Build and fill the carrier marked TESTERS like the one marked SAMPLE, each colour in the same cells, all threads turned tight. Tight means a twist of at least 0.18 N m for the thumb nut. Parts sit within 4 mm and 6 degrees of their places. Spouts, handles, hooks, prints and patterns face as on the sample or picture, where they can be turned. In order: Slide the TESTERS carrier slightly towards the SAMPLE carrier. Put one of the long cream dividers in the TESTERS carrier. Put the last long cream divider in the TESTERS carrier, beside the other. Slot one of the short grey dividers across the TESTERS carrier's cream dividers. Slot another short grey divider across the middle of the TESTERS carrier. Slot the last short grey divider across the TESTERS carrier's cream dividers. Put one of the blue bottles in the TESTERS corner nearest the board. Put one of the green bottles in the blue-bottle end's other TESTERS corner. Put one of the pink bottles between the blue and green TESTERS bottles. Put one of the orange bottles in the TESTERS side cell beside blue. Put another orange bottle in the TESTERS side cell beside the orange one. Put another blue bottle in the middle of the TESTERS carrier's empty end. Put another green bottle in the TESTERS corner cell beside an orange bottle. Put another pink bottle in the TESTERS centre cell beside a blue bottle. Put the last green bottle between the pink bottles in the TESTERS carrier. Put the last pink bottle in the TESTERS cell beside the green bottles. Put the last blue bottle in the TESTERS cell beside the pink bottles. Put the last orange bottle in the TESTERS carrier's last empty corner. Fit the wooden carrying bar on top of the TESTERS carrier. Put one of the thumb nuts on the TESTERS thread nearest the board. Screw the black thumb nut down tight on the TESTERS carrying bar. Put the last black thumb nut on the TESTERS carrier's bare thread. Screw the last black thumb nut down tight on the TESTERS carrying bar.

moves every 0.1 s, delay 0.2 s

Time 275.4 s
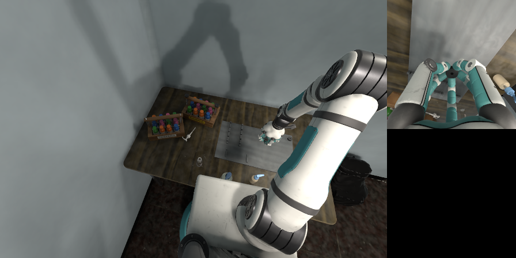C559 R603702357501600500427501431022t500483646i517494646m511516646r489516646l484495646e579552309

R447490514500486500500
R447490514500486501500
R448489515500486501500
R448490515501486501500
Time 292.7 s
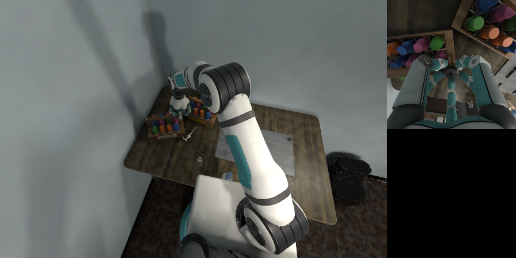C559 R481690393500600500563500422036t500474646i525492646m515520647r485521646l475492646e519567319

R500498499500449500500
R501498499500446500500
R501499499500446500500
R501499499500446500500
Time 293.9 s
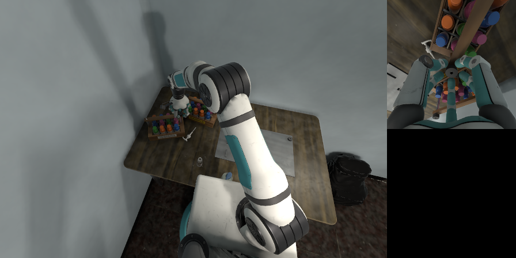C559 R481689394500600500529500596036t500474647i525492646m515520647r485521646l475492646e519567319

R500499498500446500500
R500499499500446500500
R501499499500446500500
R501498499500446500500
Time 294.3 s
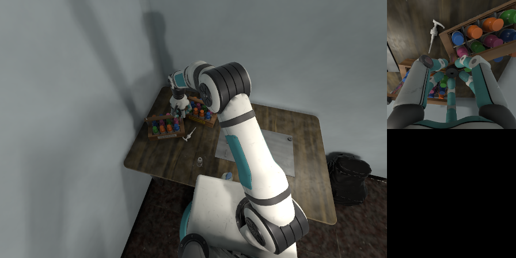C559 R481689393500600500444500583036t500474647i525492646m515520647r485521646l475492646e519567319

R501498499500446500500
R501499499500446500500
R501499499501446500500
R501499499501446500500
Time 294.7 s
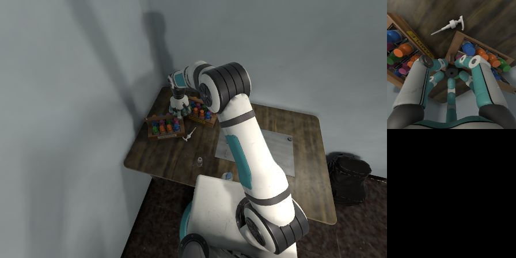C559 R481689393500600500404500527036t500474647i525492646m515520647r485521646l475492646e519567319

R500498498500446500500
R500499498500446500500
R501499499500446500500
R501499499500446500500
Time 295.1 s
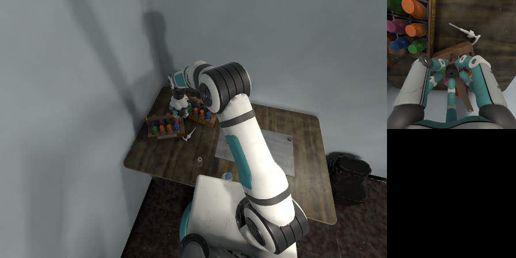C559 R481689393500600500419500442036t500474647i525492646m515520647r485521646l475492646e519567319

R501499499500446500500
R501499499500446500500
R501498499500446500500
R501498499500456500500
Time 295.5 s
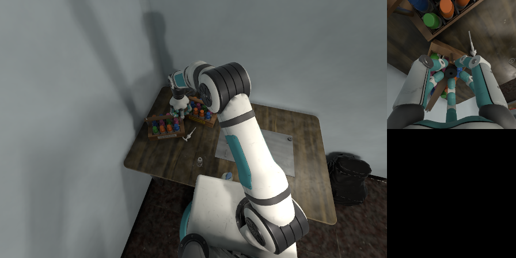C559 R481689393500600500485500401036t500474647i525492646m515520647r485521646l475492646e519567319

R501499499501477500500
hold
hold
hold
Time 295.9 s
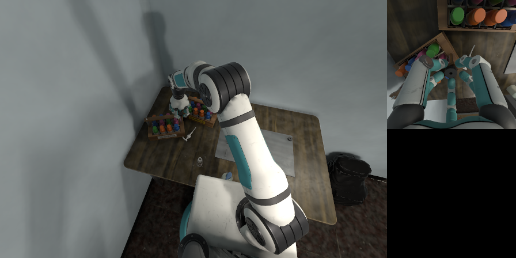C559 R481689393500600501525500403036t500474647i525492646m515520647r485521646l475492646e519567319

Rt500503500i498501500m498498500r502498500l502500500
Rt500505500i496502500m497496500r503496500l504501500
Rt500505500m497496500
Rt500505500i496501500m497496500r503496500l504501500
Rt500505500i496501500m497496500r503496500l504501500
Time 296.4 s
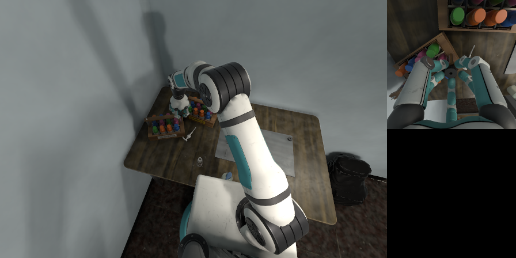C559 R481689393500600501525500403028t500479647i522493646m513518647r487518647l478493646e519567319

Rt500501500i496501500m497496500r503496500l504501500
Ri495501500m496496500r500500499l504501500
Ri495502500m499500499r500500499l499500500
Rt500505498i497501498m497496497r503495498l504501498
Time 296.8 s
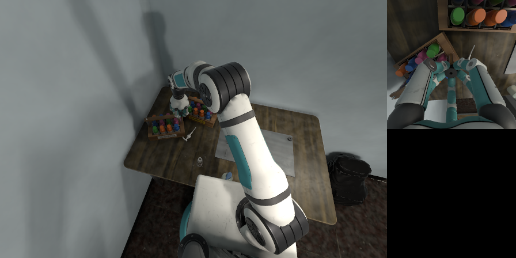C559 R481689393500600501525500403024t500480647i518494647m511514648r488517647l481494647e519567319

R500499499t500510495i491503494m493491493r508489494l511504494
Rt500512494i489504492m491488492r509487492l515505492
Rt500510495r508487493
Ri489504494l513504493
R501499499m492489493
R501500499500510500500t500510495
R501500499500531500500
R500500499500547500500t500511495i488505493m491487492r508486492l515505492
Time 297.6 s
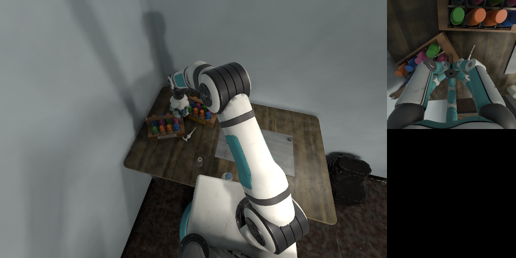C559 R481690393500600500523500403021t500482647i516494646m510514646r490516647l482494646e519567319

R500500499500553500500t500513494i486506492m490486491r508484491l516505491
R501500499500554500500t500514493i484507491m489485490r509483490l518505490
R501500499500554500500
R501500499501554500500t500513493m489485489r509482489
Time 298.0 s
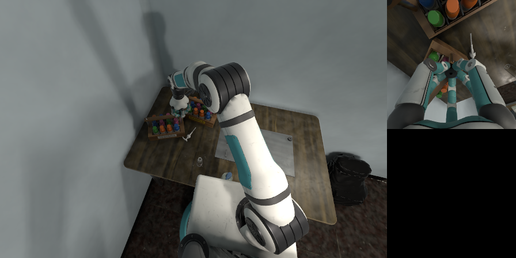C559 R481690393500600500457500409020t500482647i516494646m510514646r490516647l482495646e518567319

R501500499501554500500
R501499500500554500500
R501500500500554500500
R501500500500554500500
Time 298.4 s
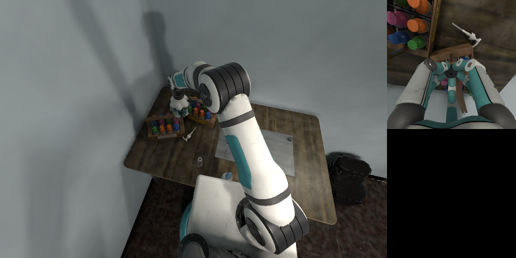C559 R481690393500600500406500467020t500482647i516494646m510514646r490516647l482495646e519567319

R502499500500554500500
R502500500500554500500
R502500499501554500500i485507490r508482489
R502500499501554500500
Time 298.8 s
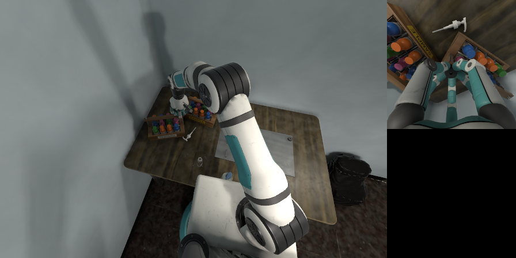C559 R481690393500600500410500544020t500482647i516494646m510514646r490516647l482495646e519567319

R502500499500554500500
R503500499500554500500
R503500499500554500500
R503500499500554500500
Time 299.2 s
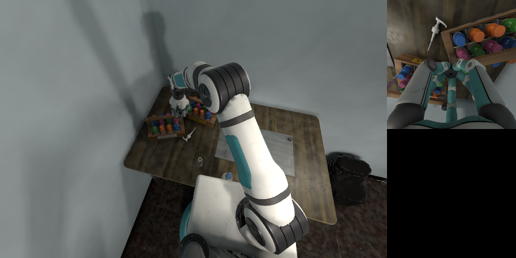C559 R481690394500600500460500592020t500482647i516495646m510514646r490516647l482494646e519567319

R503500499500555500500m489485490r507481490
R503500498500555500500
R503500498500554500500
R502500498500554500500
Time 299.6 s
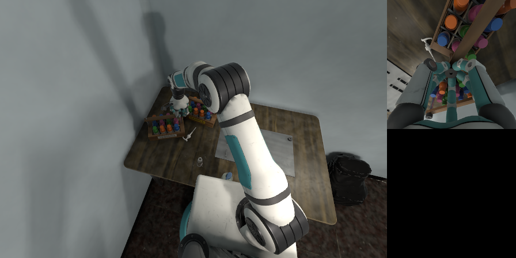C559 R481690394500600500547500588020t500482647i516494646m510514646r490515647l482494646e519567319

R502500498500554500500
R502500497500554500500
R502500497500554500500
R502500497500554500500
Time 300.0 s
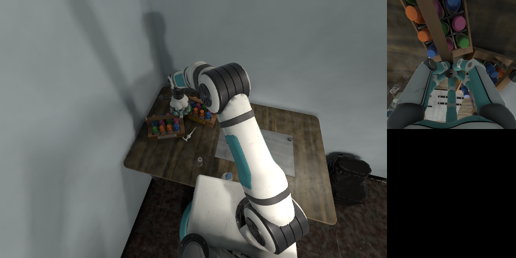C559 R481690394500600500596500528020t500482647i516494646m510514646r489515647l482494646e519567319

R502500497500554500500
R501500498500554500500
R501500498500550500500
R501500498500532500500
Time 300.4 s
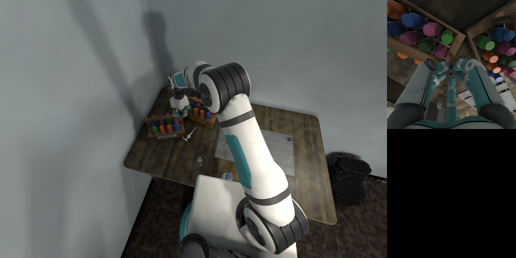C559 R481690394500600500587500451020t500482647i516494646m510513646r489515647l482494646e519567319

R501500498500512500500
hold
hold
Rt500507496i493504496m495492495r504490495l509503495
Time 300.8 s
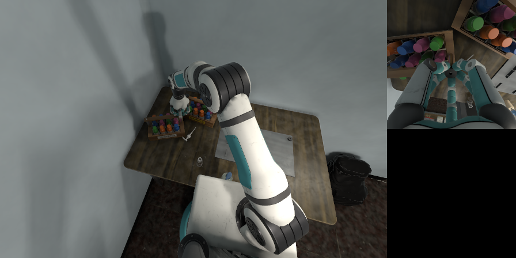C559 R481690394500600500562500422022t500480647i517494646m510514647r489516647l481493647e519567319

Rt500501500i499500500m500499500r500499500l501500500
Rt500499500i501500500m500501500r500501500l499500500
Rm500501500r499501500
Rt500499499i501500499m500501499l499500499
Rm501501500r499501500
Rt500495500i505499500m503504500r497504500l495499500
Rt500494500i507498500m504506500r496504499l494498500
Ri507498501m504505500l496499501
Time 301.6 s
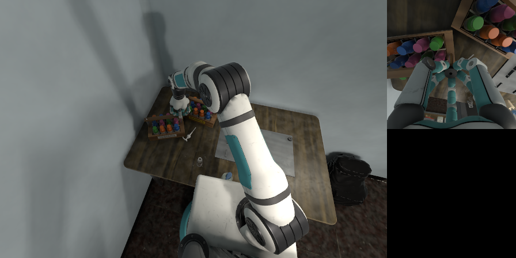C559 R481690393500600500562500422025t500479647i519493646m511516647r488517647l480493646e519567319

Rt500499500i503499501m502503500r499501500l499500500
R500497499m501501500
R500496499
R501496499500488500500
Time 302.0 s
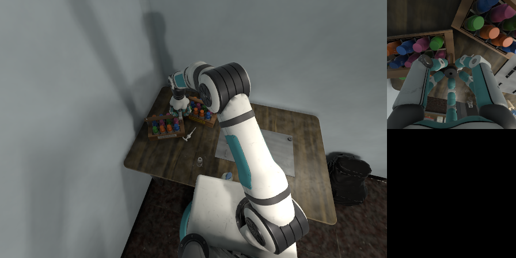C559 R481690393500600500563500422035t500474647i525492647m515521647r485521647l475492646e519567319

R501498499500467500500
R501498499500452500500
R501499499500447500500
R501499499500446500500
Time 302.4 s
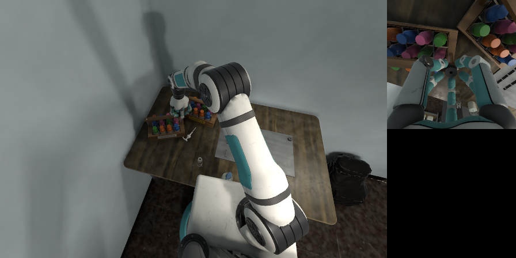C559 R481689393500600500584500445035t500475647i525492647m515521646r485520647l475492646e519567319

R501499499500446500500
R500498499500446500500
R500498499500446501500
R501499499500446501500
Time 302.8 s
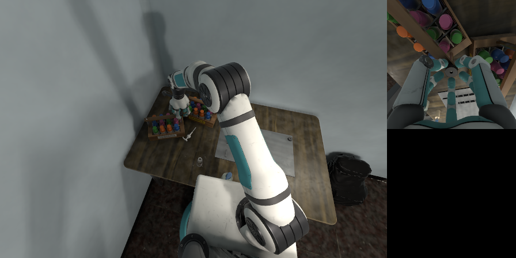C559 R481689393501600500595499531035t500475647i525492647m515521646r485520647l475492646e519567319

R502499499500446500500
R501499499500446500500
R500499499500446500500
R501499499500446500500
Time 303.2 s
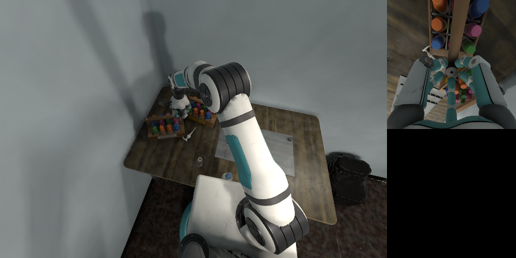C559 R481689393500600500544500590035t500475647i525492647m515521646r485520647l475492646e519567319

R501498499500446500500
R501498499500446500500
R500499499500446500500
R500499498500446500500
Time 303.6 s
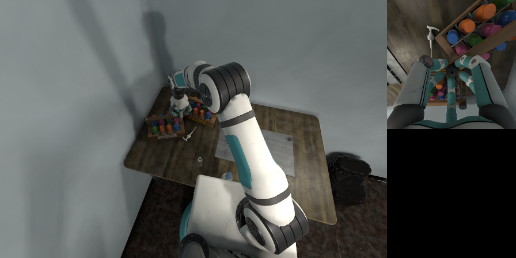C559 R481689394500600500466500594035t500475647i525492647m515521646r485520647l475492646e519567319

R501499498500447500500
R501499499500447500500
R501499499500446500500
R501499499500446500500
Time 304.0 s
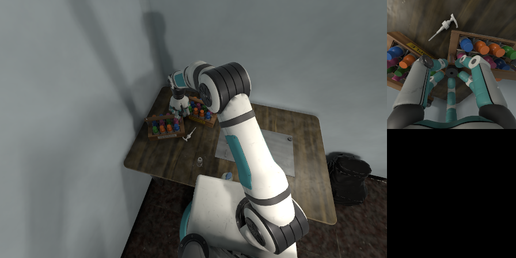C559 R481689393500600500409500542035t500475647i525492647m515521646r485520647l475492646e519567319

R501498499500446500500
R501498499500446500500
R500499499500446500500
R500499499500446500500
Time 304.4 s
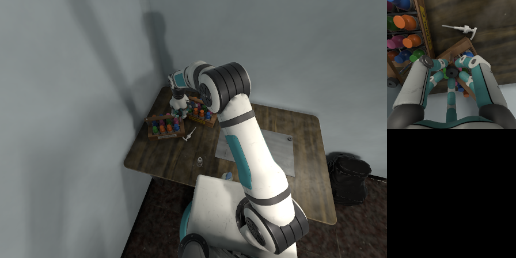C559 R481689393500600500406500465035t500475647i525492647m515521646r485520647l475492646e519567319

R501499499500446500500
R501499498500446500500
R501499498500446500500
R501498499500446501500
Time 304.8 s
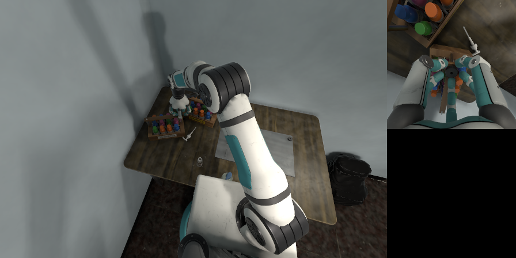C559 R481689393501600500451500413035t500475647i525492647m515521646r485520647l475492646e519567319

R501498499500451501500
R501499499501470500500
hold
R501499499500499500500
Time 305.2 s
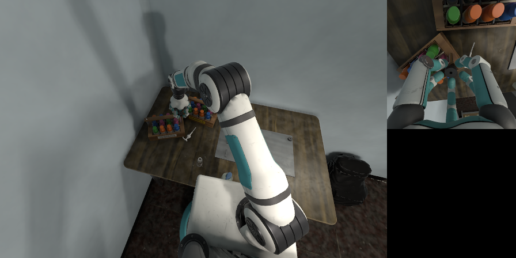C559 R481689393500600500524500403035t500475647i525492647m515521646r485520647l475492646e519567319

R501498499
hold
hold
Rt500501500r500499500
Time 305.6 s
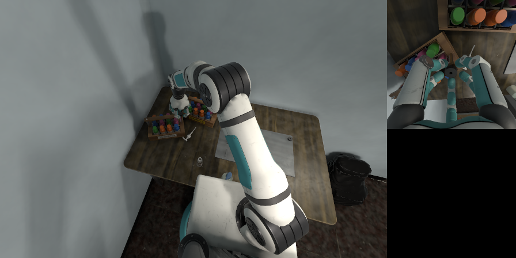C559 R481689393500600500525500403035t500475647i525492647m515521646r485520647l475492646e519567319

Rt500504500i496501500m498497500r503496500l503501500
Rt500506500i495502500m497496500l504501500
Rr503495500l504501500
Rt500506500i495502500m497496500r504495500l504501500
Rt500502500i495502500m497496500r504495500l504501500
Rt500500499i495502500m497496500r501499499l505501500
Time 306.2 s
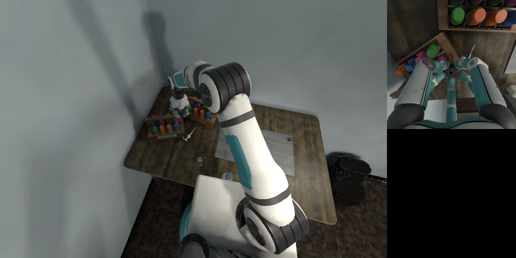C559 R481689393500600500525500403026t500480647i521493647m513518647r488517647l478493646e519567319

Ri497501500m500499500l500500499
Rt500508497i493502496m496494496r506492495l507503496
Rt500513495i487504492m492489492r510486492l513505492
hold
R501500498
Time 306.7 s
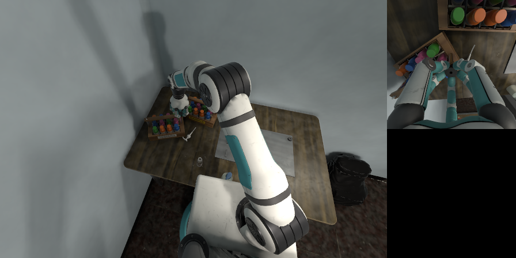C559 R481689393500600500525500403022t500481647i517495647m511515647r489515647l480494646e519567319

Rl512504494
R501500498500514500500
R501501499500535500500t500512494i486504492m491489493r510486491l514505493
R501501499500549500500t500514493i484505490m489487491r512483489l516506491
R501500499500554500500t500514492i483505489m488487490r512482488
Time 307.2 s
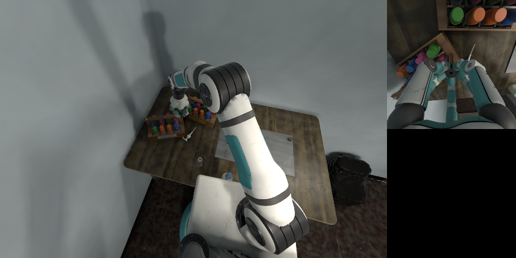C559 R481689393500600500518500402020t500482647i516495646m511514646r489515647l481494646e519567319

R501500499500555500500l516506491
R501500499500555500500i483504490
R501500499500554500500
R501500499500554500500
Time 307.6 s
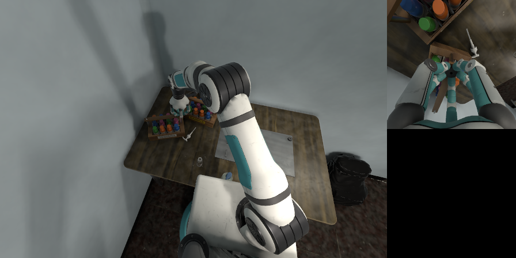C559 R481689394500600500446500416020t500483647i516495646m511514646r490515647l482494646e519567319

R501500499500555500500
R501500499501555500500
R501500499501555500500
R501500499500554500500
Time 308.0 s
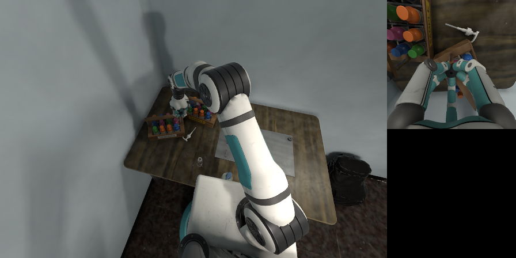C559 R481689393500600500400500490020t500483647i516495646m511514646r490515647l482494646e519567319

R501500499500554500500
R502500499500555500500
R502500499500555500500t500513493m487487489
R502500499500554500500
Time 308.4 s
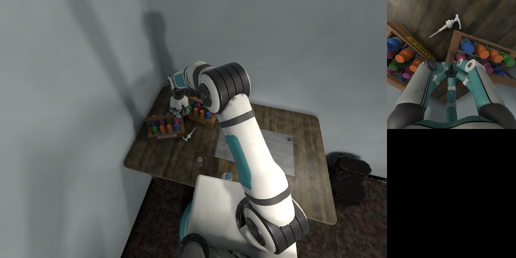C559 R481689393500600500423500564020t500483647i516495646m511514646r490515647l482494646e519567319

R502500499500554500500
R502500499500555500500
R502500499500555500500
R502500499500555500500
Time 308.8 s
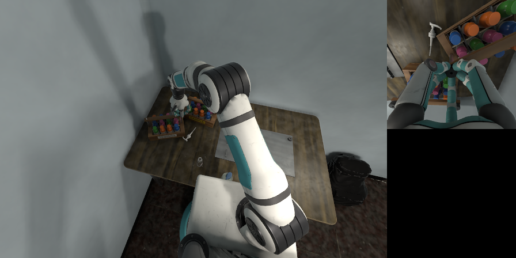C559 R481689393500600500492500600020t500483647i516495646m511514646r490515647l482494646e519567319

R502500499500555500500
R502500499500554500500
R502500498501554500500m486487490r511482488l515507491
R502500498501555500500
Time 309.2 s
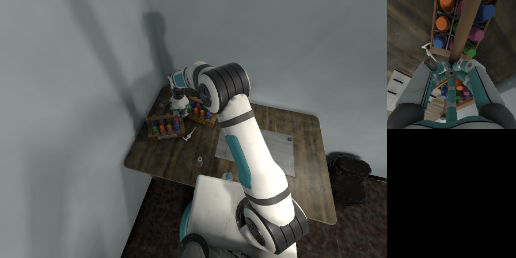C559 R481689394500600500566500575020t500482647i516495646m511514646r490515647l482494646e519567319

R502500498500555500500
R502500498500554500500
R502500498500554500500
R502500498500555500500
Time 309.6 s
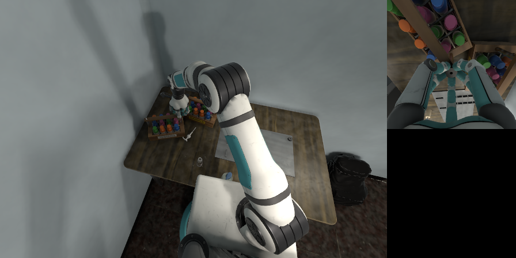C559 R481690394500600500600500505020t500482647i516495646m511514646r490515647l482494646e519567319

R502501498500555500500
R502501498500548500500
R502500498500528500500
hold
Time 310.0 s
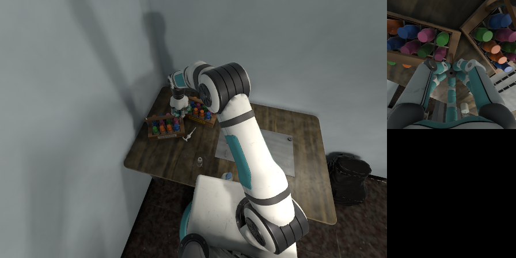C559 R481690394500600500574500433020t500482647i516495646m511514646r489515647l482494646e519567319

hold
R501500498t500512494i485503491m488489491r511484489l514507492
Rt500506498i493501497m494495497r505492496l507503497
Rt500499500i500500501m500500501r500500501l500500501
Ri501500500m500501500r500501500l499500500
R501501498m500501499r500501499
Rt500500499i500500499m500501499r499501499l499500499
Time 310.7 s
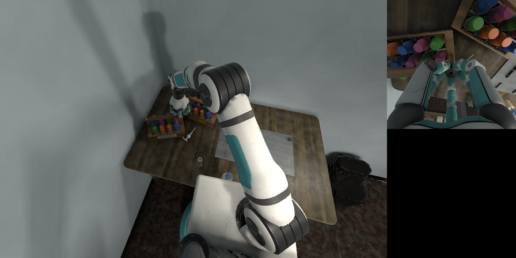C559 R481689394500600500563500422023t500481647i518495647m511515647r489516648l481493647e519567319

Rt500499499i501500499m501502499r499501499l498500499
Rt500494500i506498500m503505500r496505500l494498500
Rt500493500i507497500m503505500l493498500
Ri506498500l496499501
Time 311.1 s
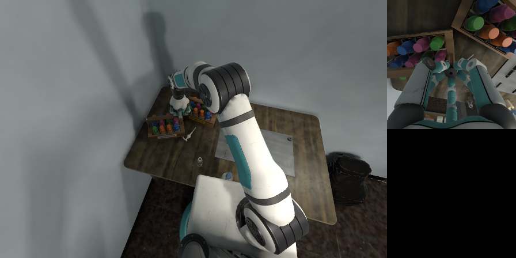C559 R481690393500600500563500422026t500479647i519494646m512516646r488517647l479493646e519567319

Rt500499500i502499501r499501500
R501497499l502501501
R501496499l502501500
R501497499501485500500
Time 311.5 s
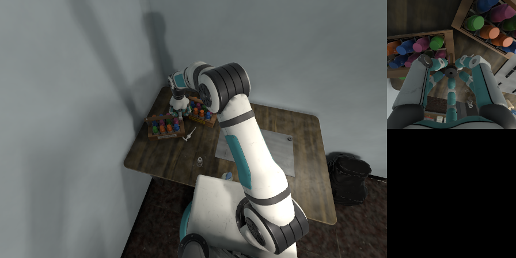C559 R481690393500600500563500422036t500474647i525492647m515521646r485521647l474492647e519567319

R501498499501463500500
R500498499500450500500
R500498499500446500500
R501499499500446500500
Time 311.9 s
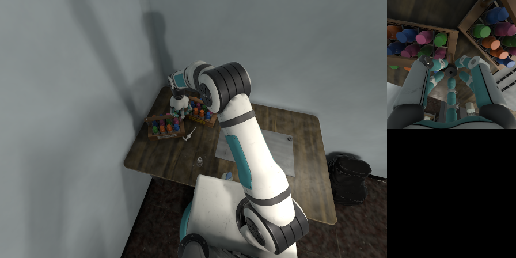C559 R481689393500600500590500457036t500474647i524492647m515521646r485521647l476492647e519567319

R501499499500446500500
R501499499500446500500
R501499499500446500500
R501499499500446500500
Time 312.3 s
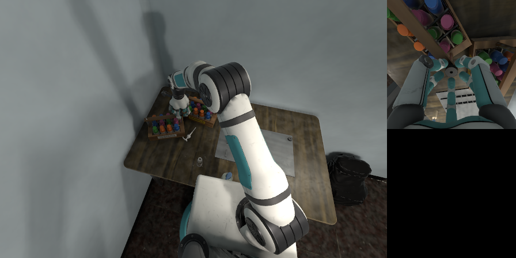C559 R481689393500600501594500535036t500474647i524492647m515521646r485521647l476492647e519567319

R501498499500446500500
R501498499500446500500
R501499498500446500500
R501499498500446500500
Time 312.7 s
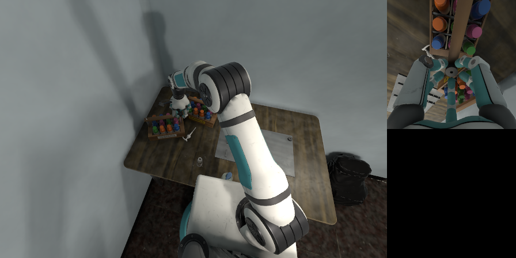C559 R481689394500600501541500591036t500474647i524492647m515521646r485521647l476492647e519567319

R500499499500446500500
R500499499500447499500
R501499499500447499500
R501498499500446500500
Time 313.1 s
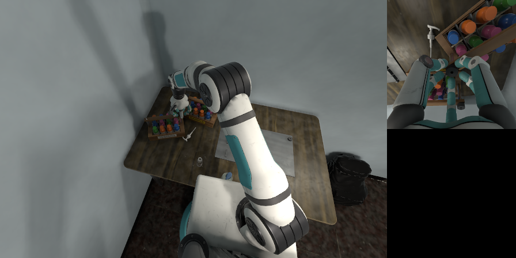C559 R481689393500600500463500593036t500474647i524492647m515521646r485521647l476492647e519567319

R501498499500446500500
R501499499500446500500
R500499499500446500500
R501499499500446500500
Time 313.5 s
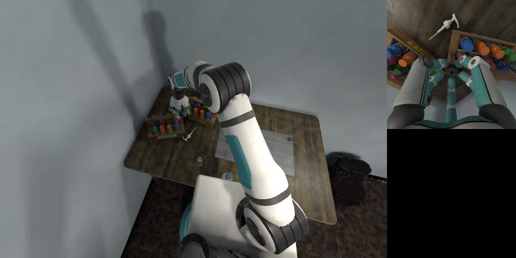C559 R481689393500600500412500548036t500474647i524492647m515521646r485521647l476492647e519567319

R501499499500446500500
R501499499500446500500
R501498499500446500500
R501498498500446500500
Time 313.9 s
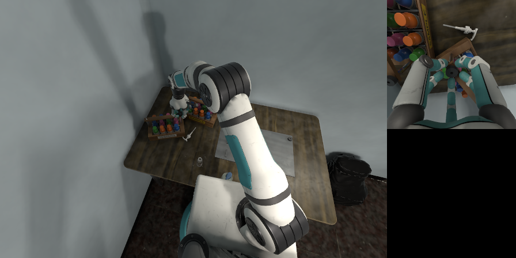C559 R481689394500600500408500461036t500474647i524492647m515521646r485521647l476492647e519567319

R500499498500446500500
R500499499500446500500
R501499499500446500500
R501499499500446500500
